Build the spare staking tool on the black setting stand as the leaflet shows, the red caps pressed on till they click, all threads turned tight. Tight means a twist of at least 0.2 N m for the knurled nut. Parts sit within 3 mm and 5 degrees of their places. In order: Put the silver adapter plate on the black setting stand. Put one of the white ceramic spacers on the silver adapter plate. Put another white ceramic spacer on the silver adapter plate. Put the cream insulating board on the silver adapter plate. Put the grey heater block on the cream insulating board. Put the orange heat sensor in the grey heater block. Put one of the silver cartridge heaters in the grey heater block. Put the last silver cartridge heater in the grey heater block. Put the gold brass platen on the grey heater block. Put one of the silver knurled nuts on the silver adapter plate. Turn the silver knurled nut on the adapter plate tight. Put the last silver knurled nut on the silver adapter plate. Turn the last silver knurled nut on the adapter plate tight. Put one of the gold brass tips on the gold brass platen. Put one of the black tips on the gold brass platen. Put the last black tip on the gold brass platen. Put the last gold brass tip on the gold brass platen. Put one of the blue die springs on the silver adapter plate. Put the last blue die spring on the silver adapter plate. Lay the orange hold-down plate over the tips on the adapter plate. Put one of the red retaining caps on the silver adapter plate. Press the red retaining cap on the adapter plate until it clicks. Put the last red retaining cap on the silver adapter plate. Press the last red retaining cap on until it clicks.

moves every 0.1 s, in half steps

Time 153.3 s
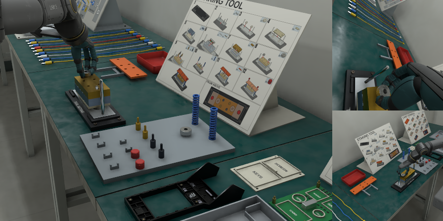C525 R445589494500600500534500594017t513525604i518556605m503553605e428532391

R500498500500560500500
R500498500500574500500t502517494i499489497m501493498e515504521
R500500500502580501500t503520493i499487496m500492497
R500498500502582501500t504522492i499486496m500491497
R502498501501582498500t504523491i499485495m500490496e531510557
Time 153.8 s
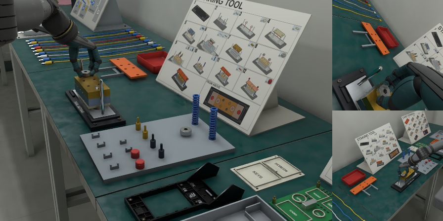C525 R445589494500600500577500563017t512525604i518556605m503554605e431532396

R502498501501580498500m501491496
R502500501501580498500
R502500501500580500500
R500498500498582499500
R500500500498582499500e522488590
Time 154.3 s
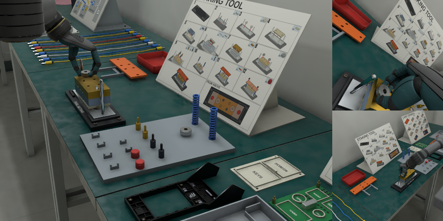C525 R445589494500600500600500510017t513525604i518556605m504553605e437534410

R500500500498580499500e514460587
R500500500498580499500t502520493i500487496m500493498e508442588
R502498501500566500500t502516495i500490497m500494498e500444571
R502498501500542500500t502518493i499488496
Rt502516495i499490497
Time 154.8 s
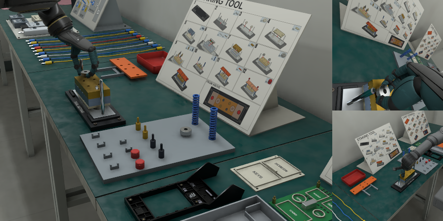C525 R445589494500600500593500464017t512525604i518556605m503553605e438525426

hold
hold
hold
R501496498t501509498i499495499m500497499e498490501
Rt500501500i499500500m500500501e497486503
Rt500499500i500501500m500501500
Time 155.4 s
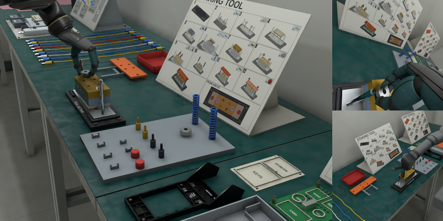C525 R445589494500600500593500463019t512523605i518556605m503554606e438524427

R500496500500494500500t500499500i500502500m500502500e496482499
R500498500500464500500t500498499i501502499m500502499e493472475
R502498499500428500500t500498500i500503500m500503500
R501498498500402500500t500493500i500506500m500508500
R501498498500390500500e474474397
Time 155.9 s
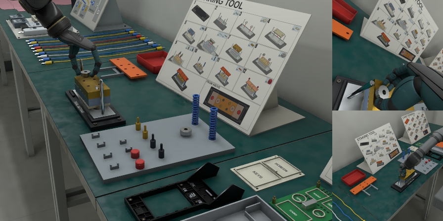C525 R445588494500600499600500502029t512519604i518562605m503560606e436518420

R498498499500388500500i500502500
R500498500502386501500t501498500
R501498498502386501500e459494403
R501498498502388501500m500500499
R501498498502390501500e468494445
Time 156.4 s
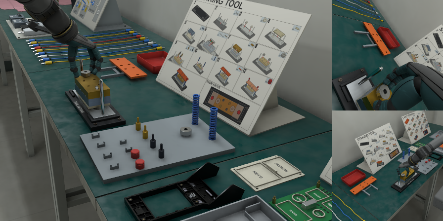C525 R445589494500600499566501575035t513516604i518563605m503563605e429515400

R502498499502396501500
R506496502504424499500
R506496502504458499500
hold
hold
